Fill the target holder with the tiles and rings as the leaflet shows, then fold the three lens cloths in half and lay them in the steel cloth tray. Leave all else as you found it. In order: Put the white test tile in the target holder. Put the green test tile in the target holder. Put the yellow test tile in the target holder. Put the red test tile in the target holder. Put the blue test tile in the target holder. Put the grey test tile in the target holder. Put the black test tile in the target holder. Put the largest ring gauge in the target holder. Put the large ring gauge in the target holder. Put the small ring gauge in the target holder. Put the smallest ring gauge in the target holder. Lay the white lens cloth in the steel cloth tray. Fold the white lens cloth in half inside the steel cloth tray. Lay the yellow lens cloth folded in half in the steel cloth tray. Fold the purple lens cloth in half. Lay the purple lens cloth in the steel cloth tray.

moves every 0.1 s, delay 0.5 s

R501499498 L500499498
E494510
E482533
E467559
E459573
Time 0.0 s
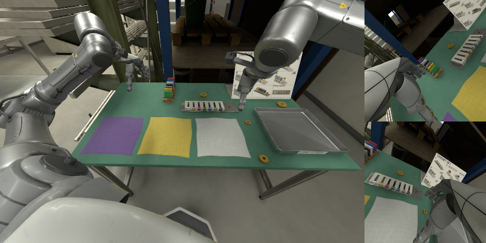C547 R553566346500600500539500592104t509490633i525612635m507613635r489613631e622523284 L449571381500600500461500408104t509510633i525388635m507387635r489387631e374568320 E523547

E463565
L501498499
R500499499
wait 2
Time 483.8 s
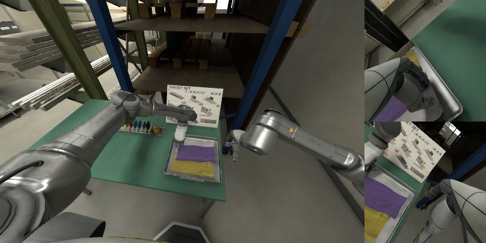C544 R559627336500600500515500599104t509490633i526609636m507612635r489543571e635585275 L493669376505598520522479595032t515473634i526425635m507425635r489457571e441569343 E510544

L500490498
L500489498
L500489497
L500489497
L499490498e502493501
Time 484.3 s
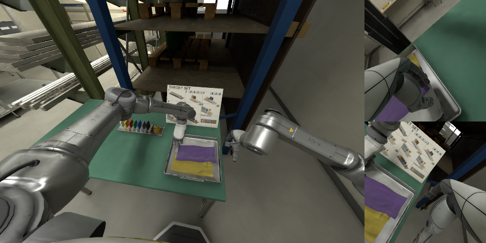C544 R559627336500600500515500599104t509490633i526609636m507612635r489543571e635585275 L492664376505598521522479595032t515473634i526425635m507425635r489457571e439566344 E510544

L499490498
L500490498
L500492498
L500495498
L499497498
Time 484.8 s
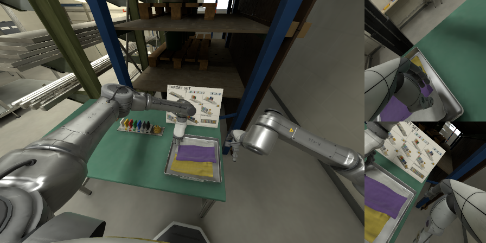C544 R559627336500600500515500599104t509490633i526609636m507612635r489543571e635585275 L492658375505598521522479595032t515473634i526425635m507425635r489457571e437562344 E510544

hold
L499499499
hold
Lt500502500i500498500m500498500
L498495497500497500500t499505500i500494500m500495500
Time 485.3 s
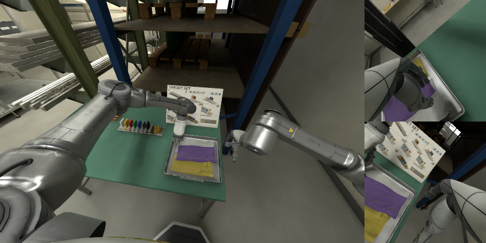C544 R559628336500600500515500599104t509490633i526609636m507612635r489543571e635585275 L492655375505598520522479595032t515473634i526425635m507425635r489457571e437560345 E510544

L496490495499494500500t499508500i500491500m500492500
L492480493498490500500t498510500i500490500m500490500
L489473490497486500500t498511500i500489500m500489500
L488472489496484500500t498512500i500489500m500489500e479483498
L488474488496484500500t498511500i500489500m500489500e481484498
L489479489497484499500t498511500i500489500m500489500e481486497
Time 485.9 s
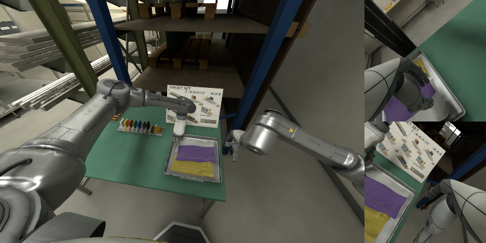C544 R559628336500600500515500599104t509490633i526609636m507612635r489543571e635585275 L492653374504598520518480596041t514478634i526420635m507420635r489457571e435558345 E510544

L489482489497483499500t498511499i500489500m500489500
L488485490497483499500t498511499i500491500m500489500
L488488490498483499500t498511499i500490500m500489500
L489489490498483498500t499509500i500496501m500491500
L489490489498484498500i500496500
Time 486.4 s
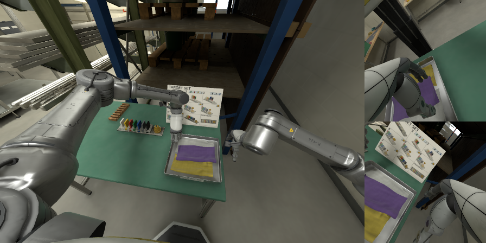C544 R559627336500600500515500599104t509490633i526609636m507612635r489543571e635585275 L486640368499599515490485598076t511495634i526403635m507403635r489457571e423549343 E510544

L489492489498484498500i500498500
L489492489498483499500e479494491
L489492490498484499500e481492491
L489493490498484498500e479492489
L489493490498484498500e480493489
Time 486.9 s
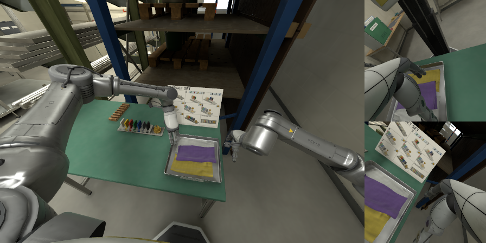C544 R559628336500600500515500599104t509490633i526609636m507612635r489543571e635585275 L481635364497599512462488592104t509510633i526390636m507388636r489457571e412545340 E510544

L489492490498484498500
L489492489499483498500
L489493489499483499500
L489493490498484499500
L489493490498484498500
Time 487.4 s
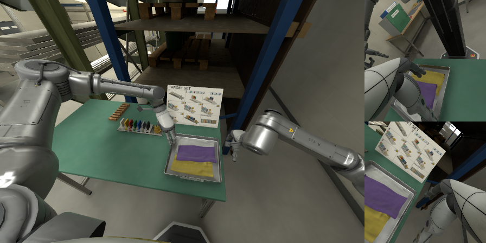C544 R559627336500600500515500599104t509490633i526609636m507612635r489543571e635585275 L475630358497600507433493574104t509510633i526388635m507387635r489457571e397539333 E510544

L489493489499484498500
L489493489499484498500e484489485
L490492490498483498500
L490493490498484499500
L491494491499487499500
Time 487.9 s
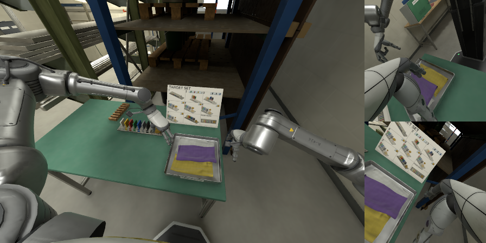C544 R559627337500600500515500599104t509490633i526609636m507612635r489543571e635585275 L469626353498600503414496550104t509510633i526388635m507387635r489457571e385535325 E510544

L493495493500489499500
L496497495500493499500
L498497496500496500500
hold
hold
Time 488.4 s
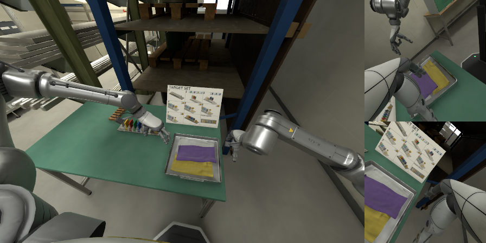C544 R559628337500600500515500599104t509490633i526609636m507612635r489543571e635585275 L464623348499600501403499523104t509510633i526388635m507387635r489457571e376529316 E510544

hold
hold
hold
hold
hold
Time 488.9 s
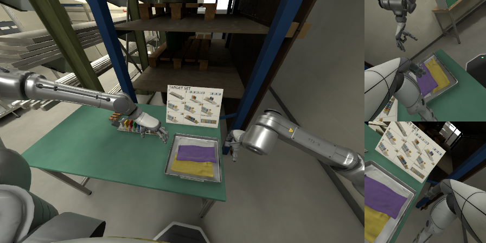C544 R559628337500600500515500599104t509490633i526609636m507612635r489543571e635585275 L462622347500600500401500516104t509510633i526388635m507387635r489457571e374528313 E510544

hold
hold
hold
hold
hold
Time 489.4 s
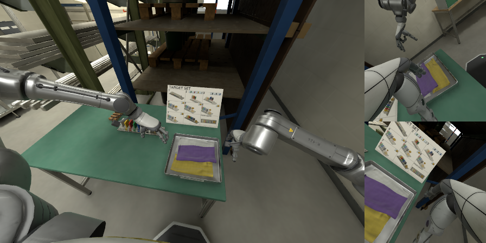C544 R559627337500600500515500599104t509490633i526609636m507612635r489543571e635585275 L462622347500600500401500516104t509510633i526388635m507387635r489457571e374528313 E510544

hold
hold
hold
hold
hold
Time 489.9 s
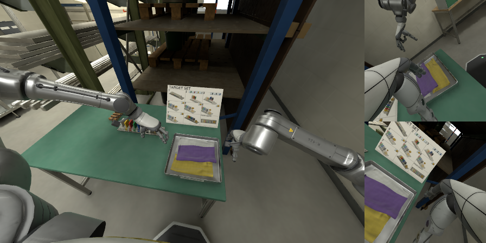C544 R559627337500600500515500599104t509490633i526609636m507612635r489543571e635585275 L462622347500600500401500516104t509510633i526388635m507387635r489457571e374528313 E510544

done
